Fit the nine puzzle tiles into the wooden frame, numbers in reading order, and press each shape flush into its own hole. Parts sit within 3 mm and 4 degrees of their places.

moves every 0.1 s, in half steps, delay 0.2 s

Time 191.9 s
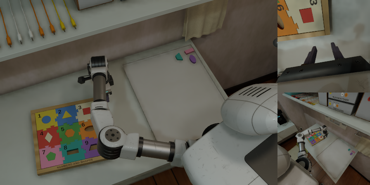C556 R464846478505600502465500594052e475779389

R607498577503484492500
R606500579504484493500e516508567
R606500579504486493500e520512572
R606500579504486493500
R606500579504484493500
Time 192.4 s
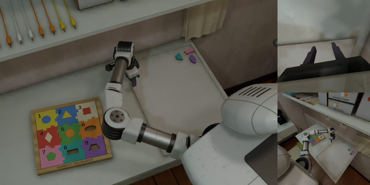C556 R493846499509599505451500587052e478779407

R606500579504484493500
R606502579506484494500
R606504579506484494500
R601506575506486494500
R596508569506486494500
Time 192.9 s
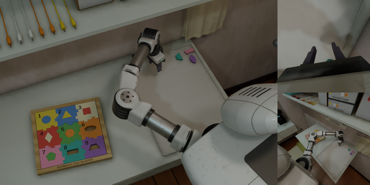C556 R521846520514599510439500579052e487780428

R582510561505488496500
R567512551504490498500
R550516537504494498500
R532518523502496497500
R514512511
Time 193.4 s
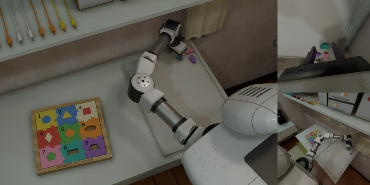C556 R545848538516597516430500571052e501783446

hold
R500500500502500501500
hold
hold
hold
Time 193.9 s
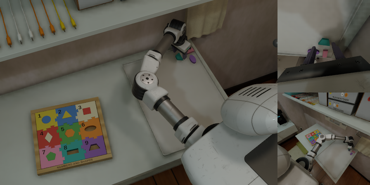C556 R549851541517597517429500570052e504784449

hold
R500510500
R500522500
R500526500
R500522500
R500518500
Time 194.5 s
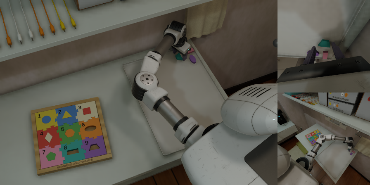C556 R549854541516597517429500570052e504785449

R500512500
hold
hold
R500500500
hold
R500500500500500500497
R500500500500500500496
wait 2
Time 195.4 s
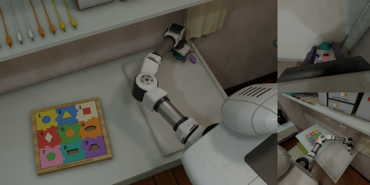C556 R549857541516597517429500570052e504787449

R500500500500500500497
hold
R500500500500500500497
hold
R500500500500500500497
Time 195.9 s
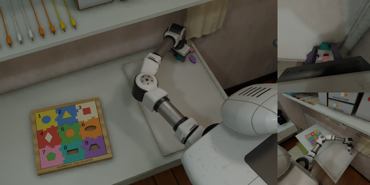C556 R549857541516597517429500570045e504787449

hold
hold
hold
R500482500
R498462496500502500500
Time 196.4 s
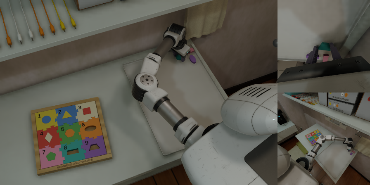C556 R549857541516597517429500570040e504787449

R484452477500508500500
R465454455498518499500
R446462432498526499500
R435472413500534500500
R426482402500538500500
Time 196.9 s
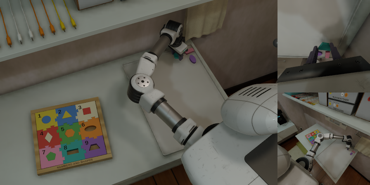C556 R544847535518597516435500576039e499783444

R421488398500540500500
R418494394497542501500
R419496393497542501500
R420498396497540501500e462510401
R420500396497540501500e468516403
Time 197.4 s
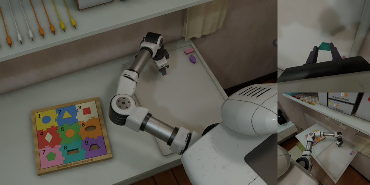C556 R524843508522597509466499594039e483781420

R418500394498542499500
R417502393498542499500
R418502394497540501500
R418502394499540502500
R418502394499542502500
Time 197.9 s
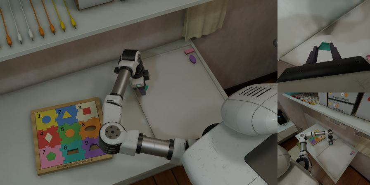C556 R502843480524597500503499600039e475784393

R418502394497542501500
R418502394498540499500
R418504394498540499500e511510421
R418504394497540501500e514510428
R419506397497540501500
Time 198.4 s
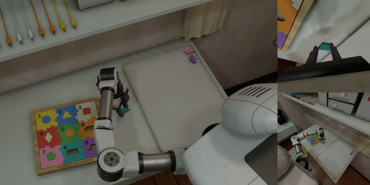C556 R479843449522597491543499590039e476785365

R419508400499540502500
R425510406499538502500e520472446
R436510418499532502500e519468455
R448512433498526499500e516484465
R461516451500518500500e509500479
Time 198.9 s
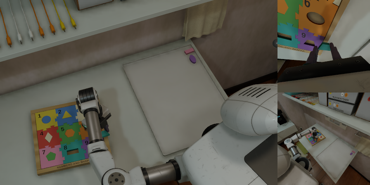C556 R460845426517597484569500572039e480784351

R473516468499512502500e506508483
R488510485499508502500e502508494
R496504495e500500500
R498500499500500500500
hold
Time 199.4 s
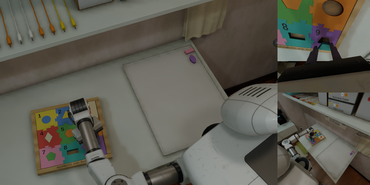C556 R452848416515597481578500562039e482783346

hold
R497510508501498498500
R497518512502496497500
R496518509
R498512503502498501500
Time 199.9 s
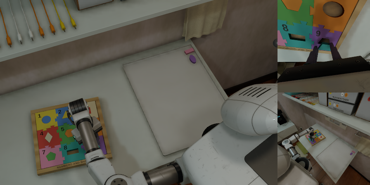C556 R452850417516597482577499563039e482783346

R500508500
R500506500
R500504500
R502504501
R502504501
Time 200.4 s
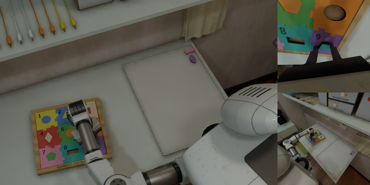C556 R452852418516597483577498564039e481785347

R500504500
hold
hold
hold
R500500500500500500509
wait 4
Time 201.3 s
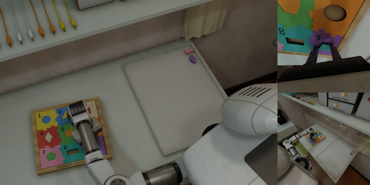C556 R452853418516597483577498564039e481786347

hold
hold
hold
R502502504518500516460
R506502506534500532460
R505500503527500525460
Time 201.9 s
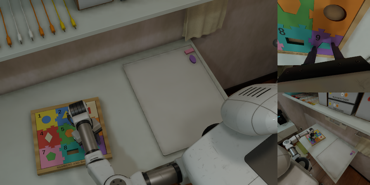C556 R452853418516597483577498564048e481786347

R502500501511500509500
R499504502
R500506500500500500463
hold
R500504500
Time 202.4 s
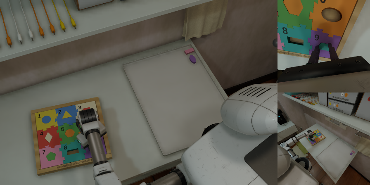C556 R452854419501600500577499564016e487788336

hold
R498504499
hold
hold
hold
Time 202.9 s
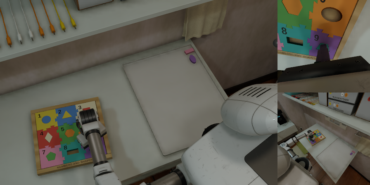C556 R452854419501600500577499564000e487788336

hold
R505488503500504500534
R513474513500510500500
R528470530500524500500
R543476547499538502500
R558484561499552502500
R567488572500560500500
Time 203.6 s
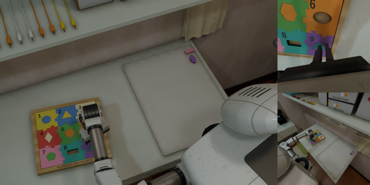C556 R457849423501600500584499554019e486786337

R575490580501566498500
R578492582500568500500e472508565
R580494583500568500500e473504575
R579496584498568499500e473504585
R577496583500568500500e478500588
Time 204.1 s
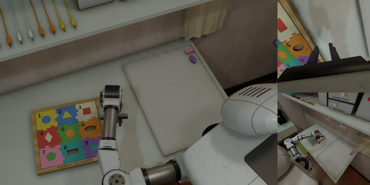C556 R476846443500600500600500498034e480785351

R579498584501568498500e482506593
R580498583501570498500
R579500584500570500500
R577500583500568500500
R579498584500568500500
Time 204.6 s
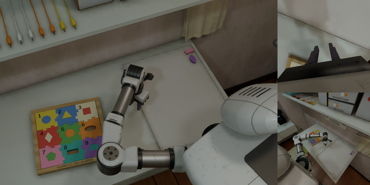C556 R497845465500600500579500438034e474785375

R580498583500568500500
R580500583500568500500
R578500582501568498500
R578500582503568499500
R577500583502570501500
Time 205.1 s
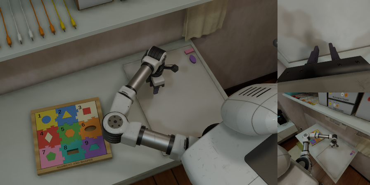C556 R518845488500600499526499403034e477785404

R579502584500570500500
R580502583500568500500
R578502582503568499500
R578502582503568499500
R577504583502568501500
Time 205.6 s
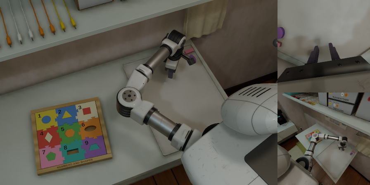C556 R539846510500600499463499407034e489786432

R575506580502566501500
R571506575500562500500
R561508564500554500500
R549512553503544499500
R534516539503532499500
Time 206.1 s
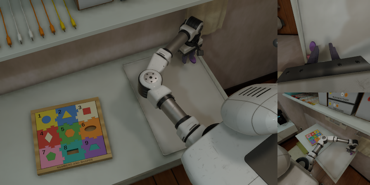C556 R560848532500600499414500449034e512788456

R521516526502520501500
R510510514502510501500
R504504505
hold
hold
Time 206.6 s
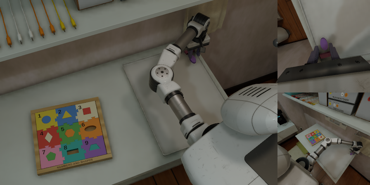C556 R566851538500600500407500465034e520790461

R499512502
R498524503
R498528503
R499524502
R500516500
R500510500
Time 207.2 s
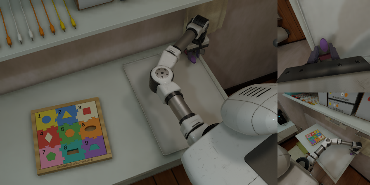C556 R566855539500600500407500464034e520793461

hold
R500502500
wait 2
R500500500500500500497
R500500500500500500496
hold
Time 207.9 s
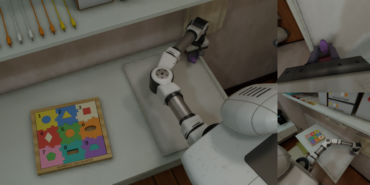C556 R566857539500600500407500464034e520793461

hold
R500500500500500500497
hold
R500500500500500500497
hold
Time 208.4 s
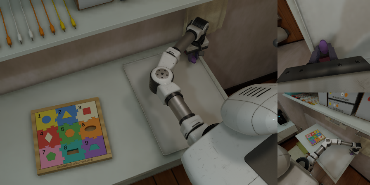C556 R566857539500600500407500464027e520793461

hold
hold
R500482500
R495462497
R479452481500494500500
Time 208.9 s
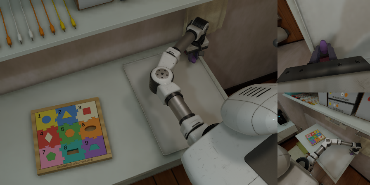C556 R566856539500600500407500464025e520793461

R458452466500484500500
R434460448500476500500
R416470431498470499500
R405482422498466499500
R400488419500464500500
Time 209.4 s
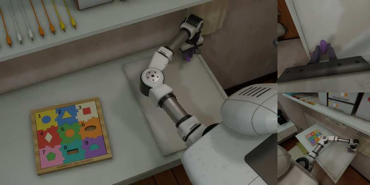C556 R555845530500600501412500452025e510787454

R400494416500464500500
R400496416498464499500
R399498417498462499500
R399500417498462499500
R400500416497464501500
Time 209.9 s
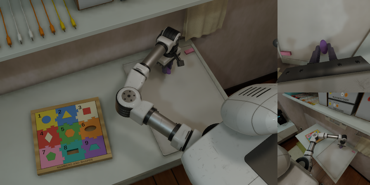C556 R529843508500600501433501426025e488784430

R400500416497464501500e462504394
R399502417498464499500
R399502417498464499500
R400500416500464500500
R401502417499462502500
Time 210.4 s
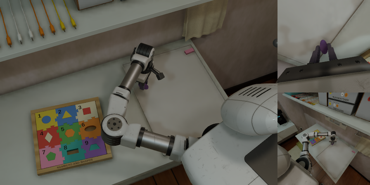C556 R499843484501600501465501407025e475785396

R400502419499462502500
R399504417498464499500
R400504416498464499500
R401506417500464500500
R404508421500466500500
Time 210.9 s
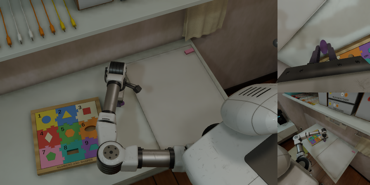C556 R472843462501600500498500400025e475785371

R410510425500466500500
R423512435499470502500
R435512446499476502500
R453514462500484500500
R469516475500490500500
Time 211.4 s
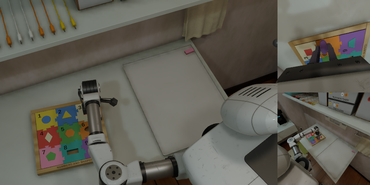C556 R450846443500600501527500404025e478786357

R484512487499494502500
hold
R500500500
hold
hold
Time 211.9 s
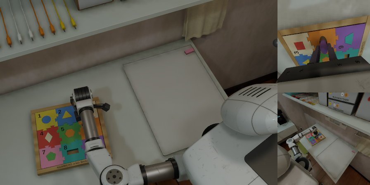C556 R446849440500600500532500405025e478787356

R506508502
R511516505
R508516503
R503510502
R500508500
R500508500
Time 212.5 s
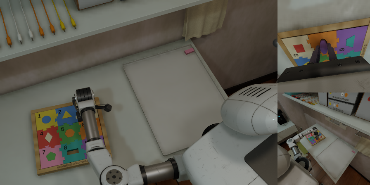C556 R447851440500600500532500405025e478788356

R500506500
R500506500
R500506500
R500506500
hold
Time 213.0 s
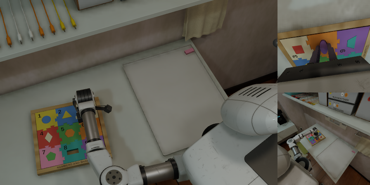C556 R447853440500600500532500405025e478789356

hold
hold
R498500499500500500509
hold
R500500500
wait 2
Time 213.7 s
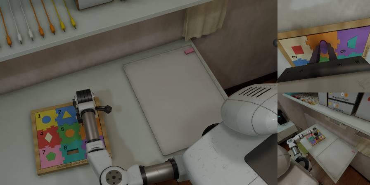C556 R447854440500600500532500405025e478789356

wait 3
R498498499500500500466
R497494501
hold
R500500500
R500506500
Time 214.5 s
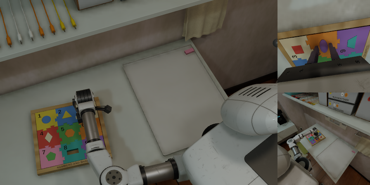C556 R447853440500600500532500405034e478789356

R500510500
R500508500
hold
hold
hold
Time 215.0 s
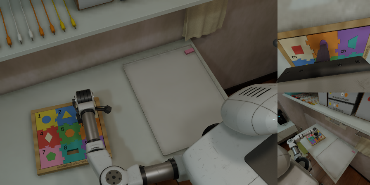C556 R447854440500600500532500405000e478789356

R507490507499500497530
R518478516
R536474536502500494500
R555482555504498491500
R574488574506496487500
R586492584505496484500
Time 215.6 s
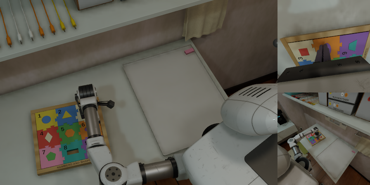C556 R452850446504600501532500405009e477788358

R593494592506496483500
R595494595506496483500
R595496595508496484500
R595498595508496484500
R597498594506496483500
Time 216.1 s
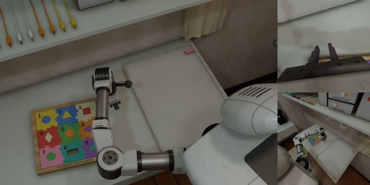C556 R476848469518598506536500407030e474790374

R595496595506496483500
R597498596508496484500
R595498595508496484500
R595498595508496484500
R595498595509496482500
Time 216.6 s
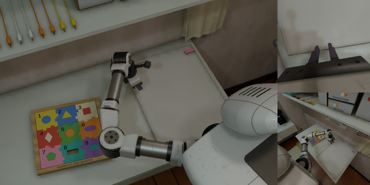C556 R502847495532594513539499408030e475795395

R595498595509496482500
R595500595510496485500
R595500595510496485500
R595500595510496485500
R590502592508496484500
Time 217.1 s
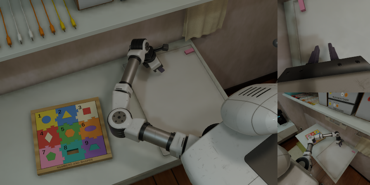C556 R528847520545587520542500409030e481800418

R585502589510496485500
R574504577509496487500
R561508564507496490500
R542510546504498493500
R528512530505498496500
